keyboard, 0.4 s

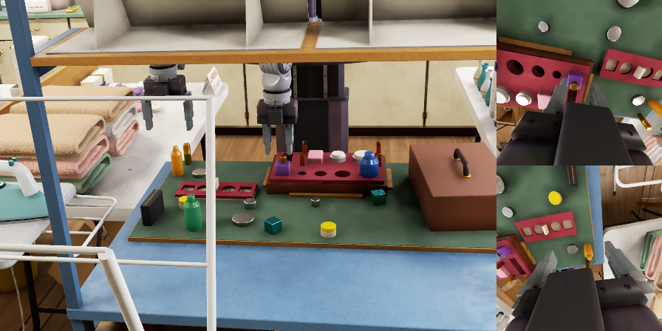R -231 557 1543, 0 100 0, -99 0 16, 94. L 40 624 1507, -1 100 -2, -99 0 16, 43. Base. Camera 750, -2 40 91, 100 6 0

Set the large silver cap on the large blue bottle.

L> a46 f21 s53 k5 j1
